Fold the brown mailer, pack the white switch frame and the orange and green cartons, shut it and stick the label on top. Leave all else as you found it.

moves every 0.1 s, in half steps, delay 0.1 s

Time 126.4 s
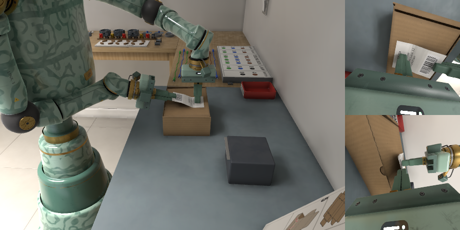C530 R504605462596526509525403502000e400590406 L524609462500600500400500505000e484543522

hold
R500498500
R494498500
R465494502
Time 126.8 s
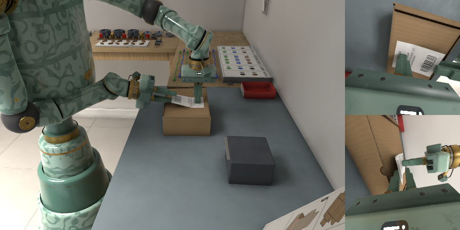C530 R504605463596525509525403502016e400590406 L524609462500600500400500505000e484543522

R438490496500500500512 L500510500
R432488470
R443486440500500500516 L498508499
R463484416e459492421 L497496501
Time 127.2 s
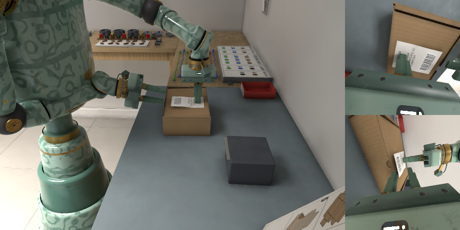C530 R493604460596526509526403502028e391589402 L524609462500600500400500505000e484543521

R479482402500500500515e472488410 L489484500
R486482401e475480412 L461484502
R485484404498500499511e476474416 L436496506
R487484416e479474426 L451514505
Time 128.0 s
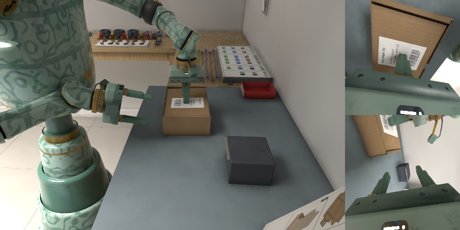C530 R485598426596526510526404503070e380581371 L514610463501600500400501504000e483545528

L491484501
R500498500 L463484503
L437494504
L450514503
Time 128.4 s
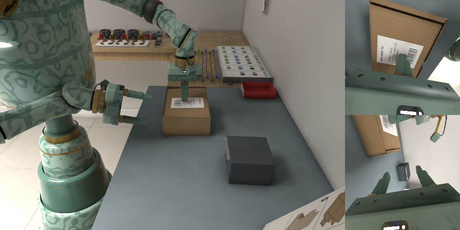C530 R485598426596526509526403503070e380581371 L511608463500600500400500505000e483544529

L480526501
L496520499
L500512500
hold
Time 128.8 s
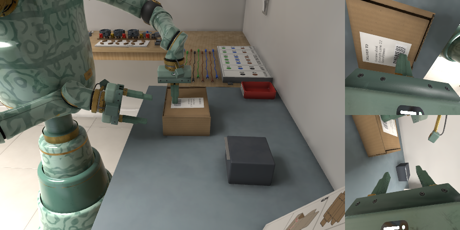C530 R485598426596526509526403503070e380581371 L504610463501600500400501504000e482545531

hold
hold
hold
R503500499
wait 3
R503500499 L500478506500500500512
L502444518500500500525
L507430545
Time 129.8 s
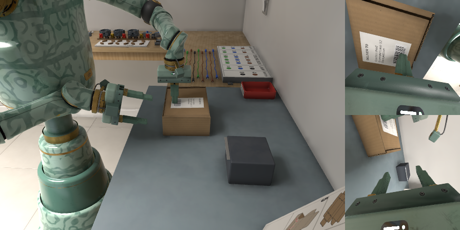C530 R485598426596526509526403503070e380581371 L504609464500600500400500505000e483545532

L507438571499500502512
R497500501 L508450586
L510456592502500501513
L509458591
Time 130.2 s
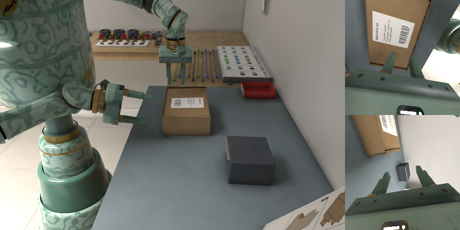C530 R485598426596526509526403503070e380581371 L505597475500600499400500504037e482536546

L509458591500500500512
L509460591
L510460587502500501508
L510464576
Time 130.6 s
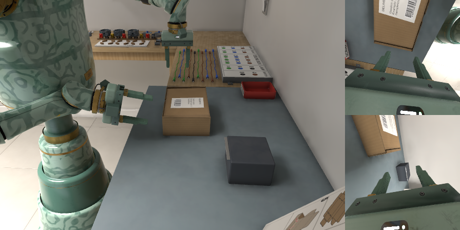C530 R485598426596526509526403503070e380581371 L507587497501600499400501504062e476529562

L507472562
L502484535
L500494513
hold
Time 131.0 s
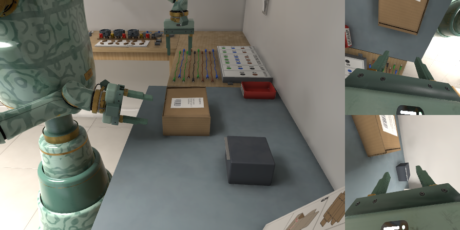C530 R485598426596526509526403503070e380581371 L509581510501600500400501504070e470525571

hold
hold
hold
hold
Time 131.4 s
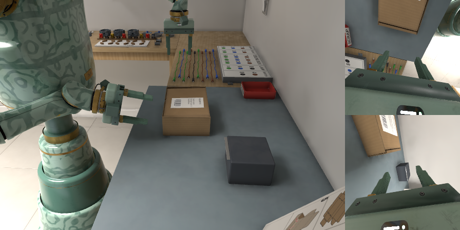C530 R485598426596526509526403503070e380581371 L508581510500600500400500504070e470525571

hold
hold
hold
hold
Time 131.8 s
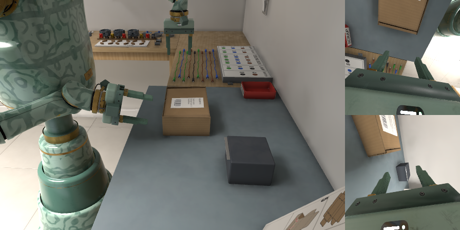C530 R485598426596526509526403503070e380581371 L508581510500600500400500504070e470525571

hold
hold
hold
L500500500
done
